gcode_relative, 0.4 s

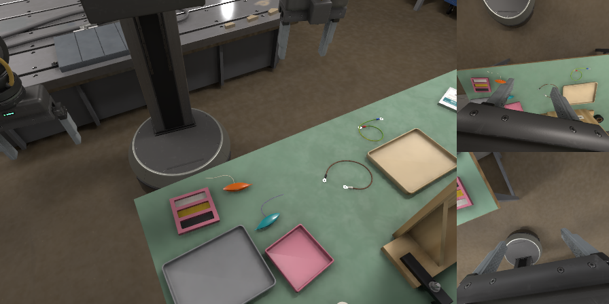R 567 -281 176, 0 0 -100, 0 -100 0, 110. L 578 264 275, 0 0 -100, 20 98 -1, 74. Camera 1026 -40 602, -59 18 -79, 32 95 -2

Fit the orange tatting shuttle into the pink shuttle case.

T1 G91 G1 X-0.1 Y-0.2 Z0.0
T2 G91 G1 X15.2 Y-18.3 Z-28.1 A-0.5 B1.0 C-38.1 S13.7
